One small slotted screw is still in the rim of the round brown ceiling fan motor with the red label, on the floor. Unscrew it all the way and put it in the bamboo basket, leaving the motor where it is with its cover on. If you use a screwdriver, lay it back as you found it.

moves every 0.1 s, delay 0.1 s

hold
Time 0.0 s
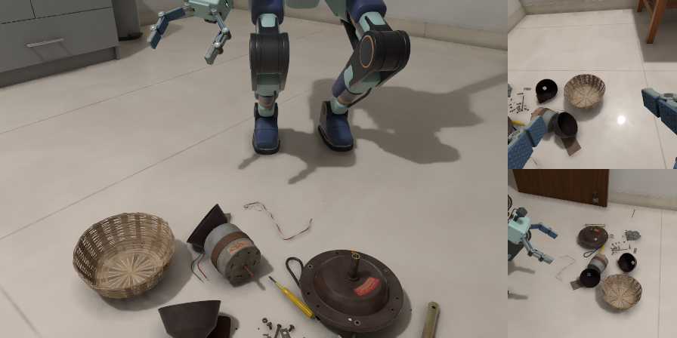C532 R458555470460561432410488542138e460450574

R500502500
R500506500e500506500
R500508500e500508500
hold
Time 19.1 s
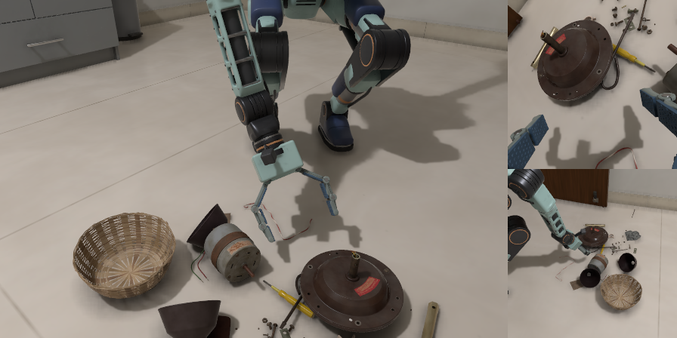C532 R527634416538577449408528473135e483497477

Re532490470
R500500499e534493473
Re536495476
Re538498479
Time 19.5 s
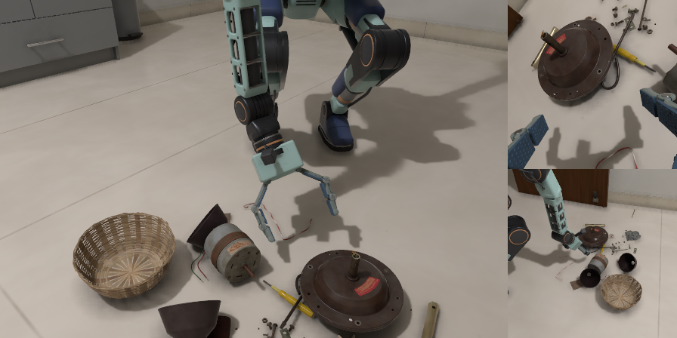C532 R527634416539577449408528473135e496492464

R501500498501503499503e533500484
R506499493502508496500e517501492
R510499488504513493500e504501498
R511500484505516492500
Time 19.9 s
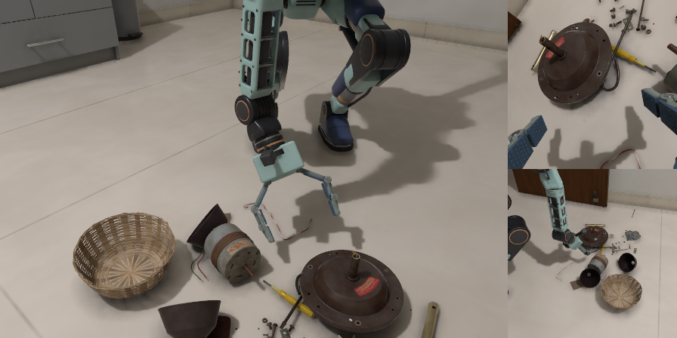C532 R528633414538577448408532479138e509492457

R512502482505516492500
R513502483505516492500
R512502482505515492500
R512503482505514492500
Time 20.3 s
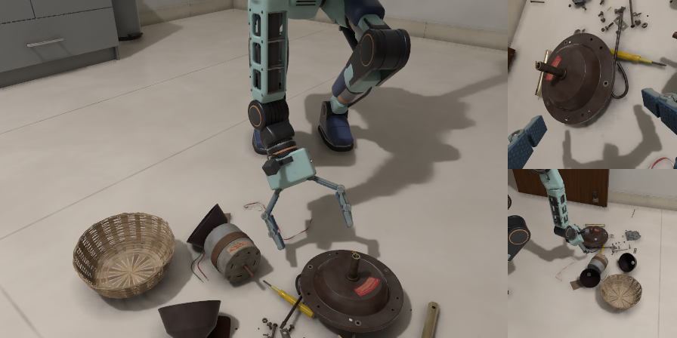C532 R533634407535576446410544504138e509493457

R511504483504513493500
R510507485503510495500
R508510487502506497500
R506509491
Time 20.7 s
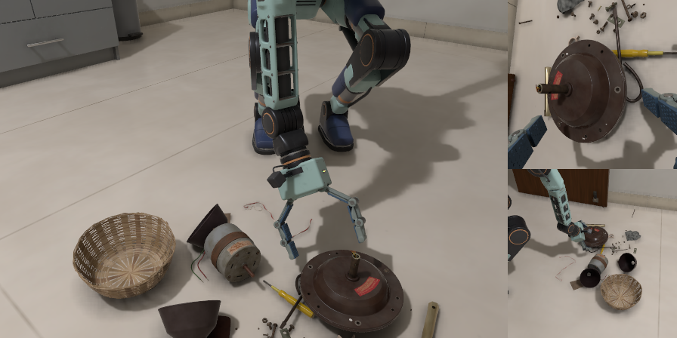C532 R538636400532576444418552523138e511496458

R503506495
hold
hold
hold
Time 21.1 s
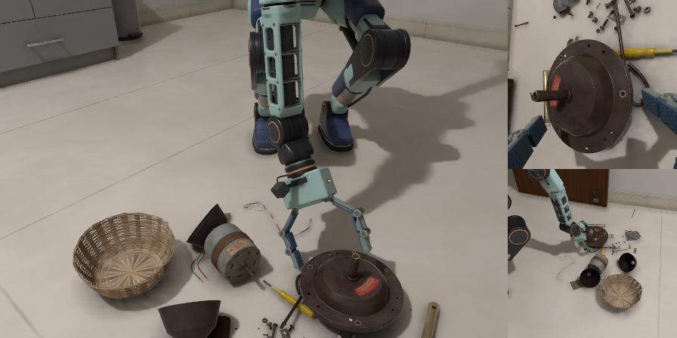C532 R539639397532577444419552525138e513500459

R500500500
R501501499
R501502498
R502503496
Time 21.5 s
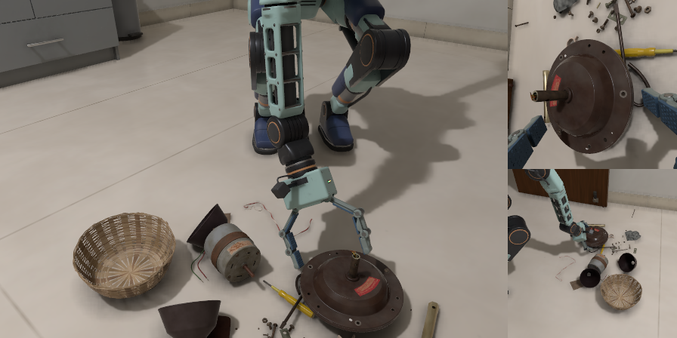C532 R540639397532576444419552525138e513500459

R503505493
R503507492
R503508493
R503507493
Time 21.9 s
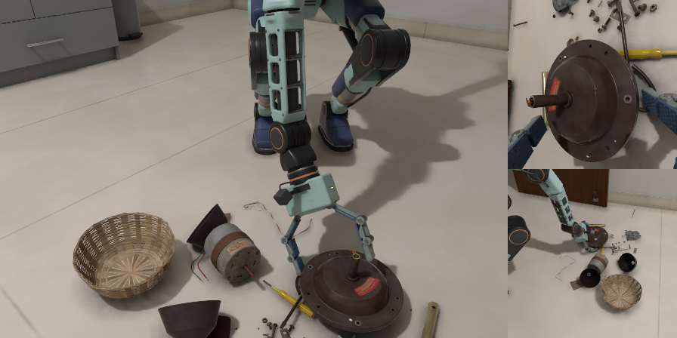C532 R541641394532577444419552525138e515504460

R502506494
R501506496
R501504497
R501502499
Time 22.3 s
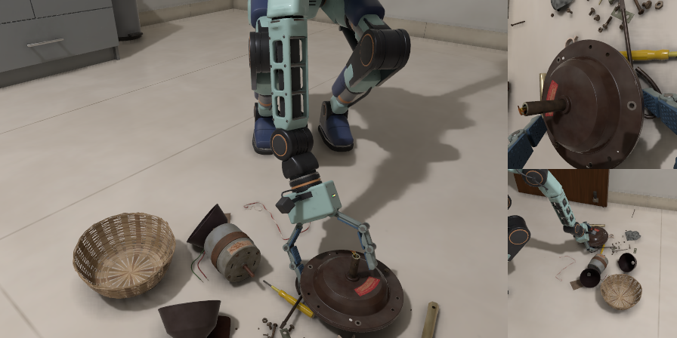C532 R542644392532577444419552525138e517508462

R501501499
hold
hold
R500500501
R499501503
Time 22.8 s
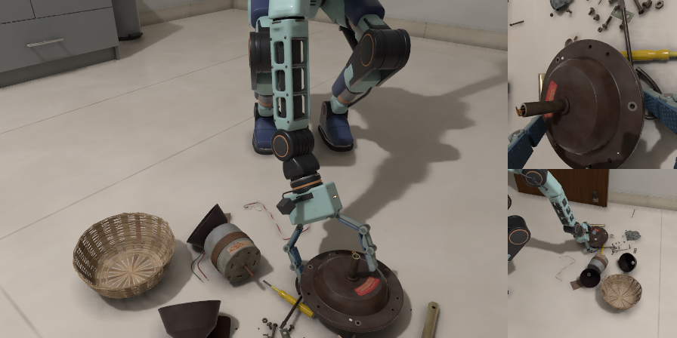C532 R542644391531577444418552526138e518508462

R497501507
R495501511
R494501512
R493501514
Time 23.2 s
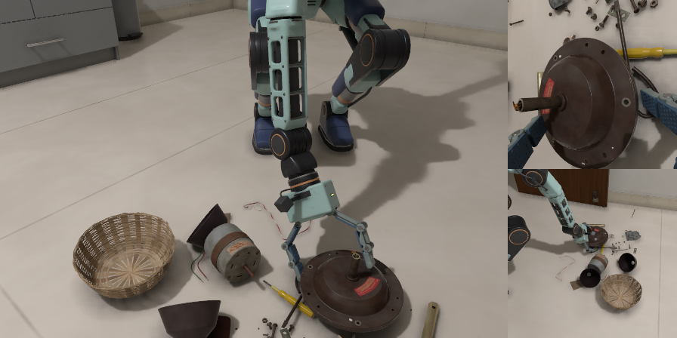C532 R540644394532577444418552525138e516508463

R493501515
R492501515
R493501515
R493500515
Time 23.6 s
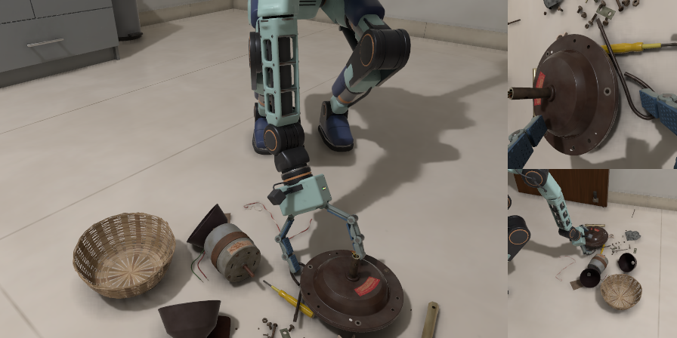C532 R537645400531577444418552525137e512506463

R493500514
R494500513e496497500
R495501510
R497501506
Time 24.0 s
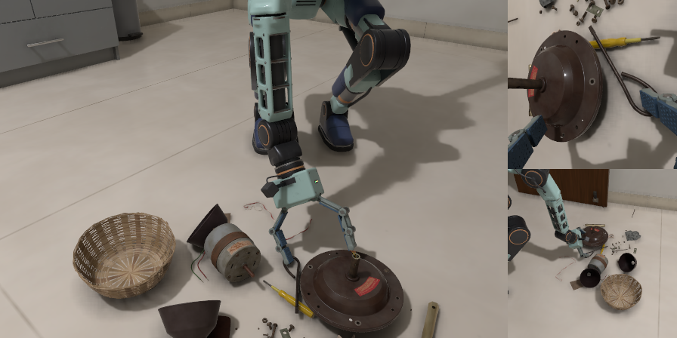C532 R534644406532576444418552525138e509505463

R498501503
hold
hold
hold
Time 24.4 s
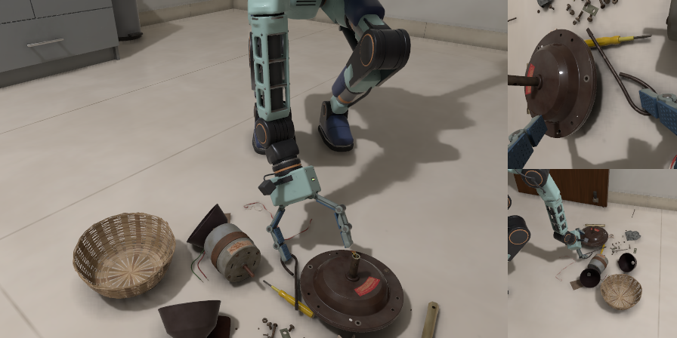C532 R533645408532576444418552525137e509505464

R501496500
R500492500501500500460
R498487501502499501460
R495486503503498503460
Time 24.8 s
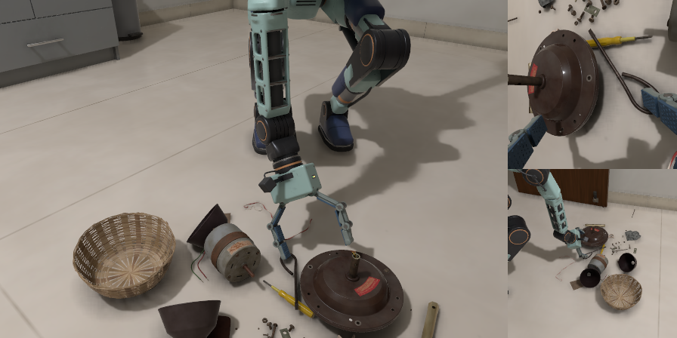C532 R533642408532577445418552526134e508503463

R492488506506496506460
R489492509509494509460
R487494511511493511460
R486496512511492511460
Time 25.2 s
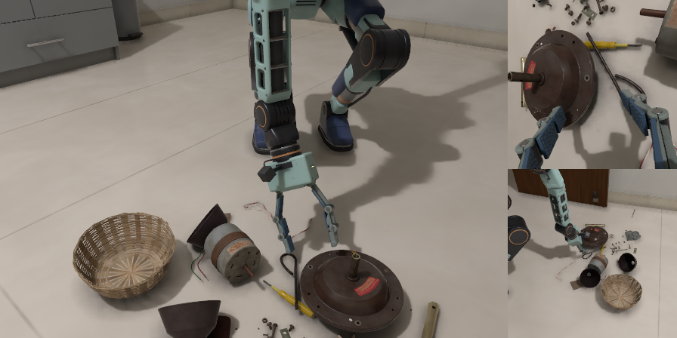C532 R529638411526585455412540524082e509492457

R487498508511492511460
R489501505512492511460
R494504499512492511469
R495506495511492512500
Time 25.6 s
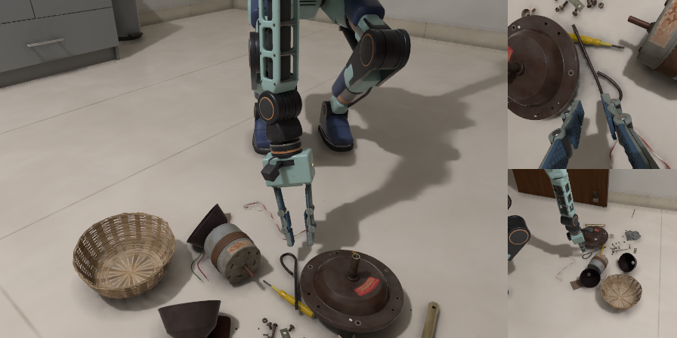C532 R524638414516595473404521518024e512485453

R496507492510493512500
R496507492509494510500
R498509493507495507500
R501511494505497505500
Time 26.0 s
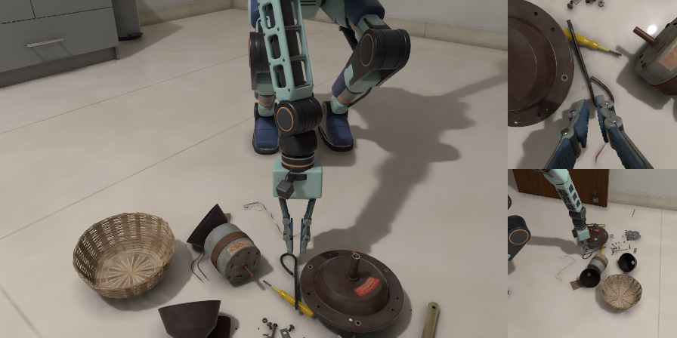C532 R523640411502599488401504510014e508492457

R503510496
R502507497501499501500
hold
hold
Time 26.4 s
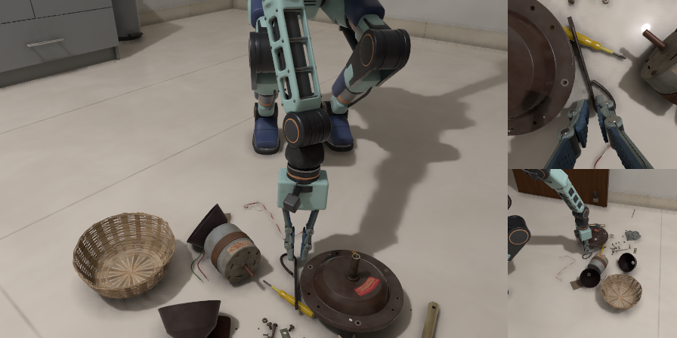C532 R523644409499600492400500508014e511499459

hold
R500503500
R500506500
R500509501
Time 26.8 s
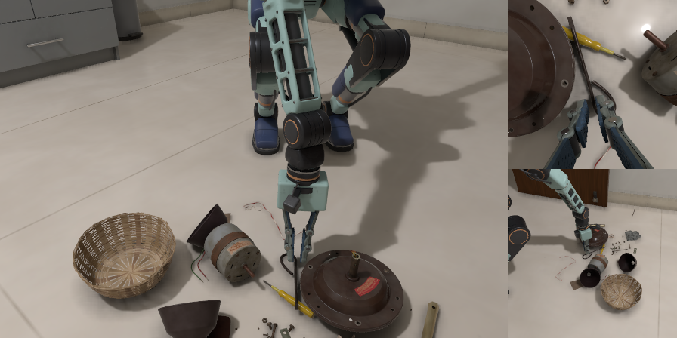C532 R523645409499600492400500507014e511500460

R499510500
R500510501
R500509500499500500500
R500506500
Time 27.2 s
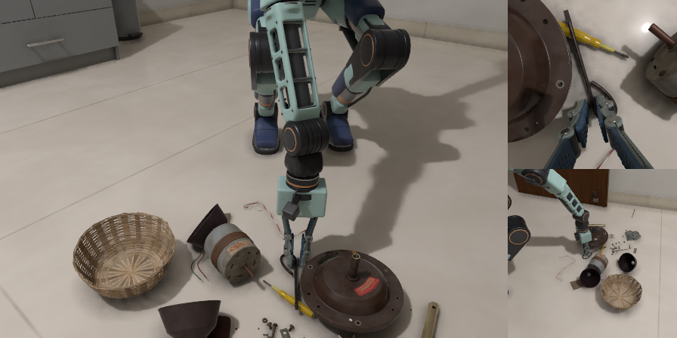C532 R523649410499600492400500508014e513505462

R499503500
R499502500
R500502500
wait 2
R500501500500500500493
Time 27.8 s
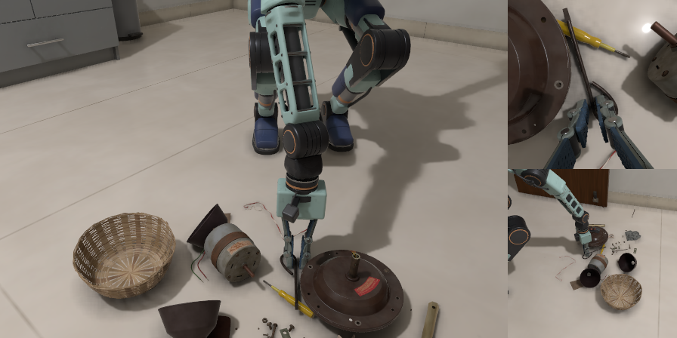C532 R523650410499600492400500508014e513507463

R500501500500500500493
R500501500500500500489
hold
hold
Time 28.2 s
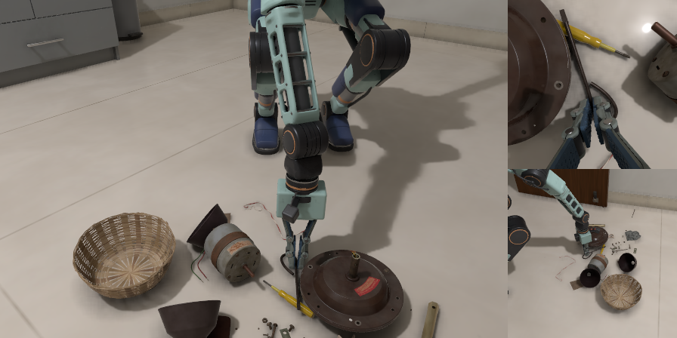C532 R523650410500600492400500508005e513507463

hold
hold
R499498501
R497496501
R495492500
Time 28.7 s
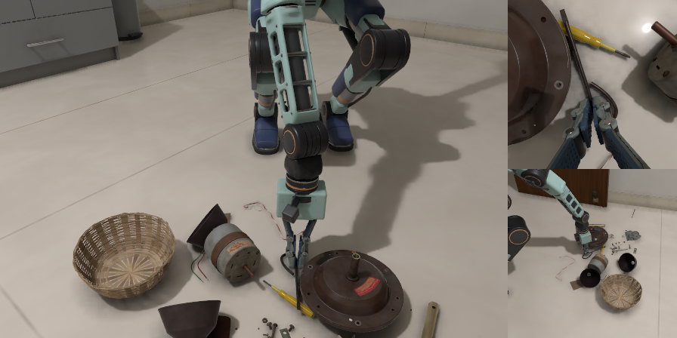C532 R523650410499600492400500508005e513506463

R495489499
R495484499
R496481501
R498479501
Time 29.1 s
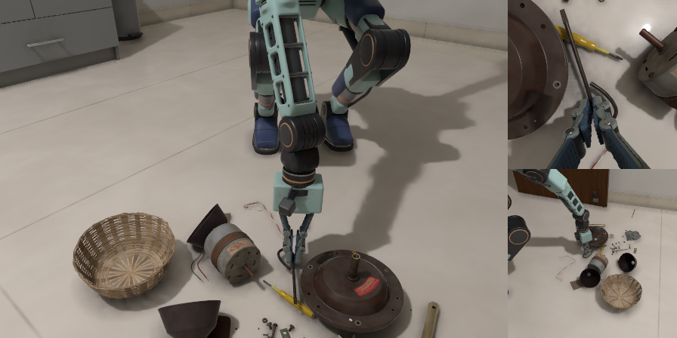C532 R521645410499600491400500508005e510501461

R499481501
R499486500
R499491500
R500496501
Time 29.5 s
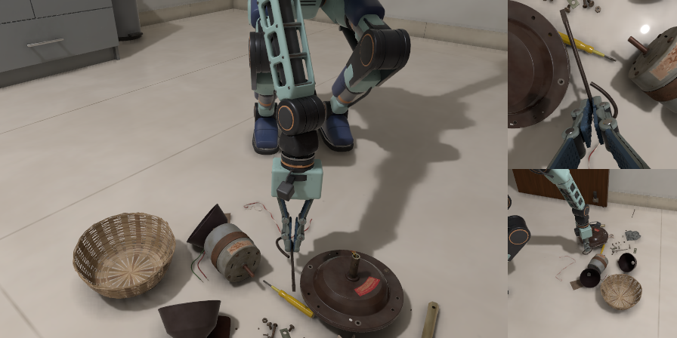C532 R520637410499600491400500507005e507491458

hold
hold
hold
R503493499
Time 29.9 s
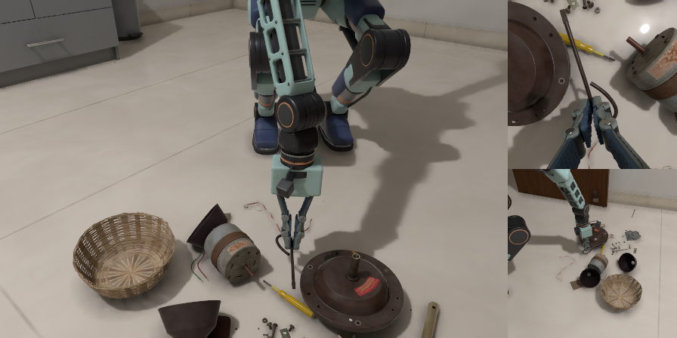C532 R520636410500600492400500507005e507490457

R505486499
R509475499
R512468500
R514463499
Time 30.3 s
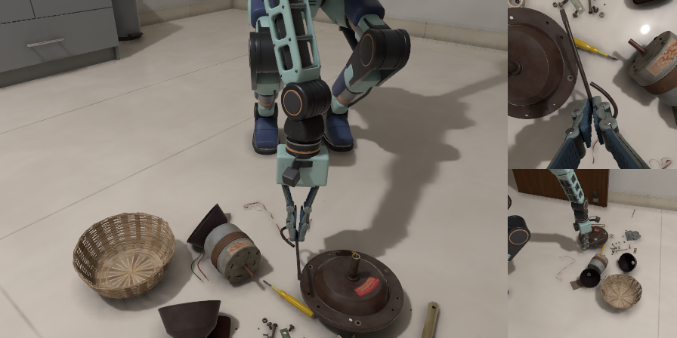C532 R523629410499600491400500508005e507483455

R517463499501499500500
R523469497502497500500
R529478495503495500500
R535488493504492500500
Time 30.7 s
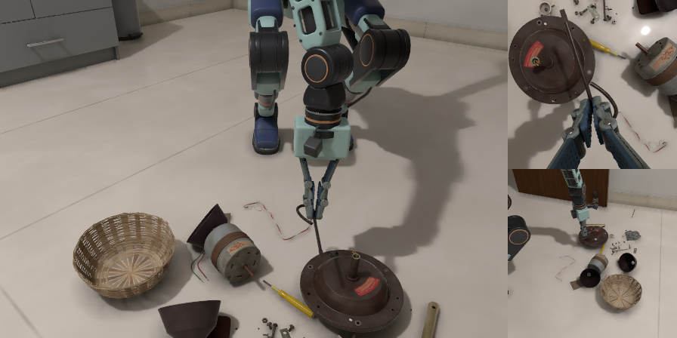C532 R532614409499600492400500505005e510467451

R539494491504489500500
R538500491504489500500
R534504491503490500500
R525513493502493500500
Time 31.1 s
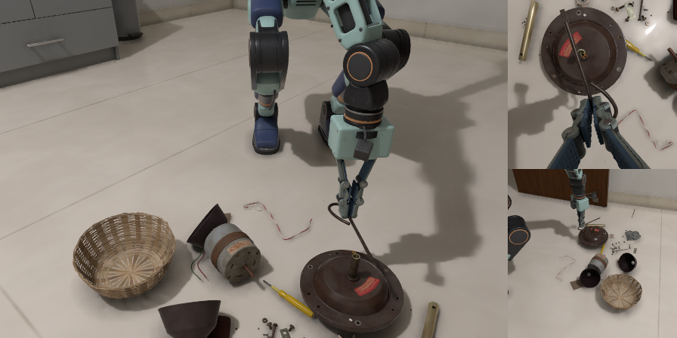C532 R548612405500600499401500489005e517470449

R514521495500496500500
R504527498
R499530499499499499500
R496529499
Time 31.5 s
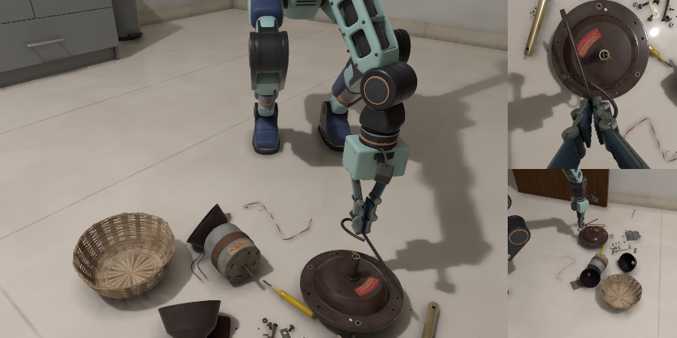C532 R553622404500600500401500484005e523481449

R495525498
R496520498
R497515499
R498509500
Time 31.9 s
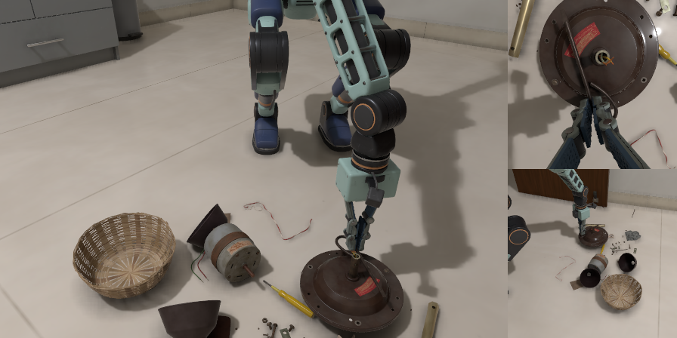C532 R551632403501600500401501483005e525493453

R499505500
hold
hold
hold
R500501500
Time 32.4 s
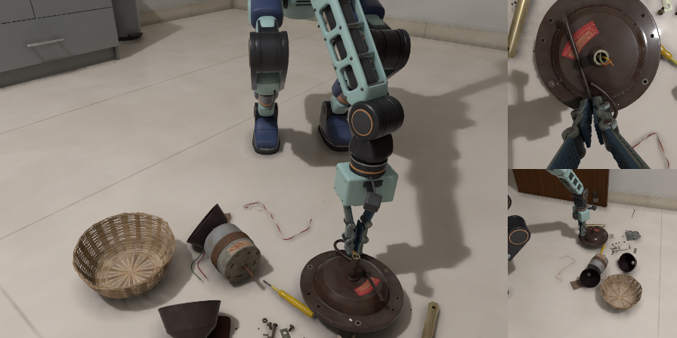C532 R551634403500600500401500483005e526496454

R500501500500500500510
R500501500500500500508
hold
hold
hold
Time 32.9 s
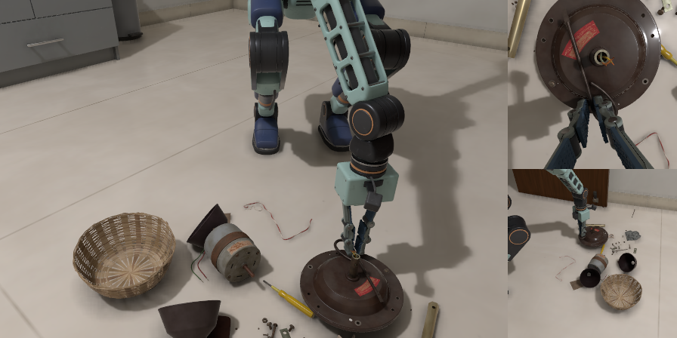C532 R551634403500600500401500483013e526496453

hold
R500498499
R500493500500499500500
R499489500499497501500
R498488501498493502508
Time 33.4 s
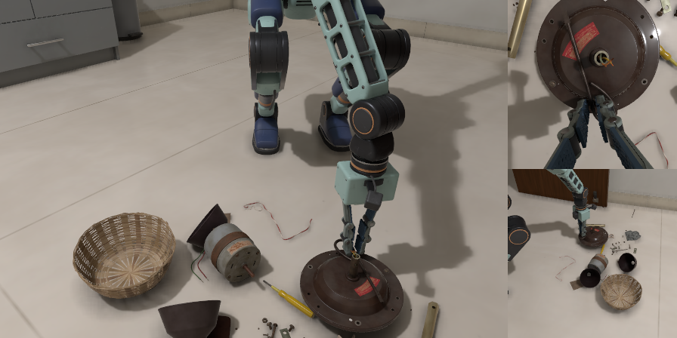C532 R551633403500600500401500483014e525494453

R498492503496489503500
R498496504494486503500
R497499505494484504500
R497500504494483504500e515484493
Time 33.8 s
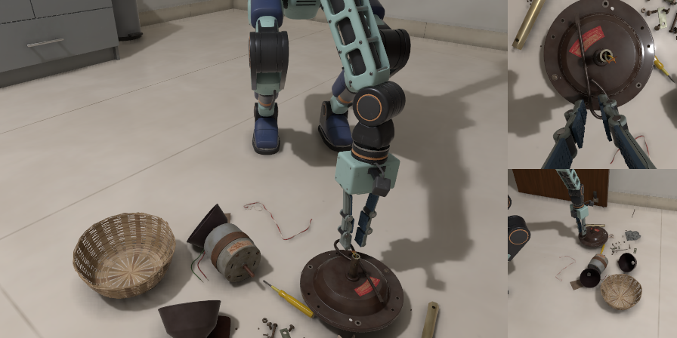C532 R550629404497600493405495468022e525486450

R497500504494483504500
R497500503494483504500
R497500503494483504500
R497500505494483504500e512492498
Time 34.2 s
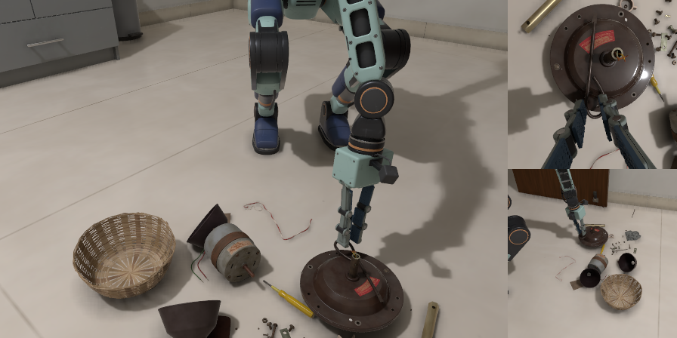C532 R549629406494598482417485446022e533480447

R497501506494484504500e489500501
R497501505493484504500
R497501504493483504500
R498500503493482504500
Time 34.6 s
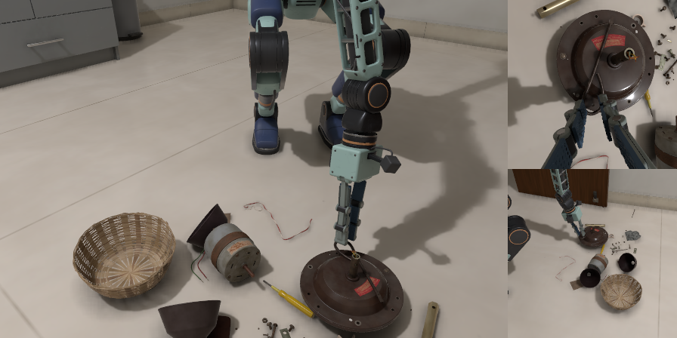C532 R547629408494596472434475429022e531479447

R498500503493482504500
R498500503493483504500
R498501504493483504500
R498501504493483504500
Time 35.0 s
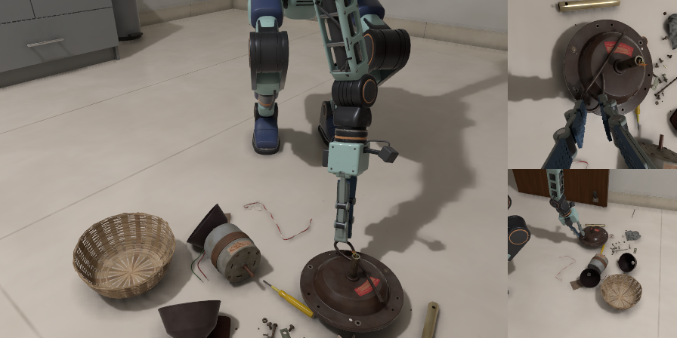C532 R546629409497592461456463418022e522482449

R497500504494483504500
R497500505494482504500
R497501504493482503500
R497501504493483503500
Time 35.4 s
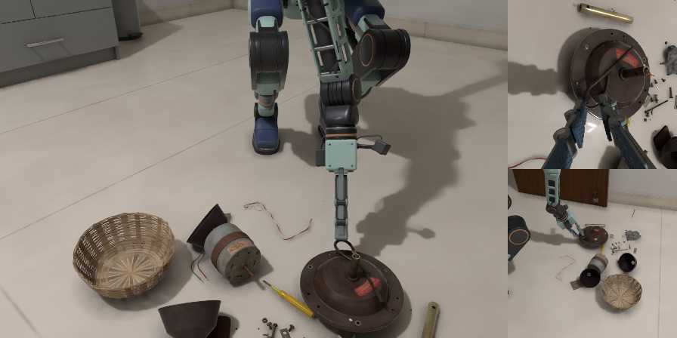C532 R545629411503588452481453414022e516484452

R497500504493483504500
R497500504494483504500
R498502505494484504500
R498503504494485503500
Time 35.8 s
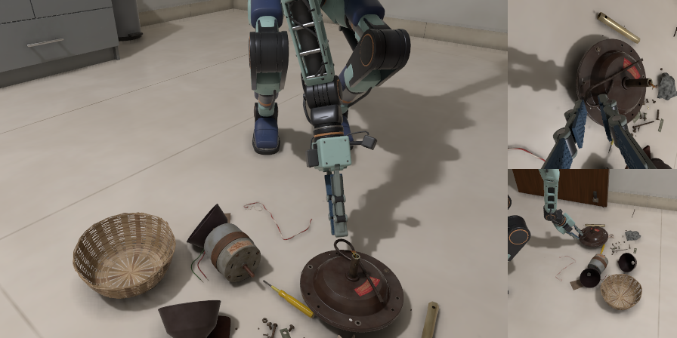C532 R544629413512583445506444417022e510487455

R498506502495487503500
R499508499496491502500
R500509499498495501500
R500508499
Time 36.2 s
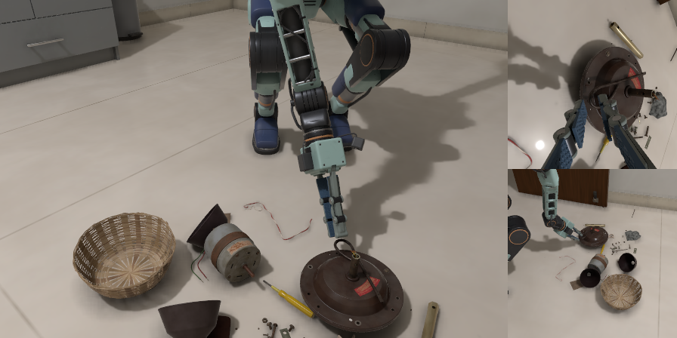C532 R544632414519579442524439425022e508491457

R500505500
hold
hold
hold
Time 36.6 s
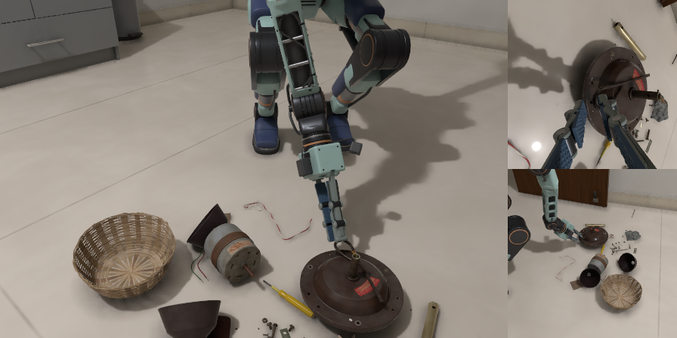C532 R544634413520579442525438425022e508494458

R501501498
R501503497
R502505496
R502507495
R502507495498500499500
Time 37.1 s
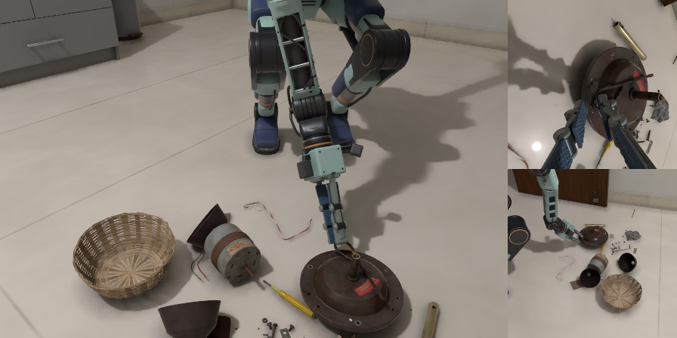C532 R544635412520579442525439425022e509495458

R502506496497500499500
R501504497496500499500
R501501498495500499500
R500501499
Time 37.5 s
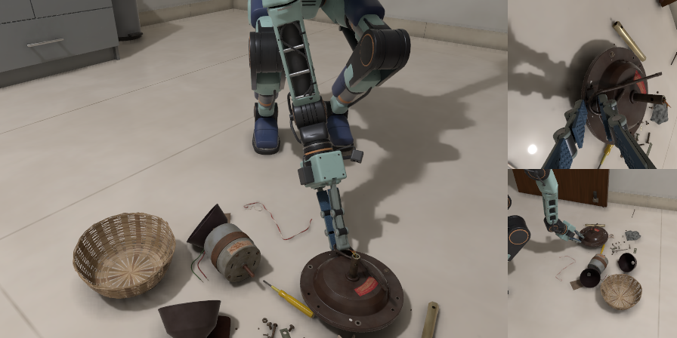C532 R545638411521576439525436428022e509499460

hold
hold
hold
R500501499500500499478
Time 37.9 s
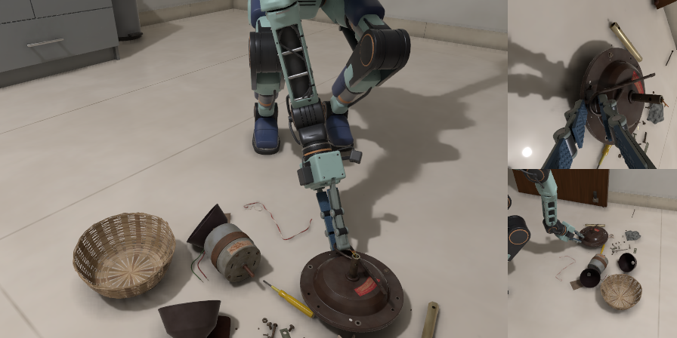C532 R545638411521575437524433429022e508500461

hold
hold
hold
hold
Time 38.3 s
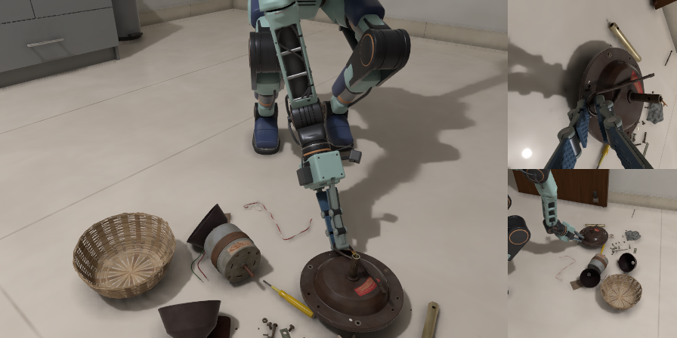C532 R545637410522574437524433430013e508500461

hold
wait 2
R501500500
R501497499
R502492498
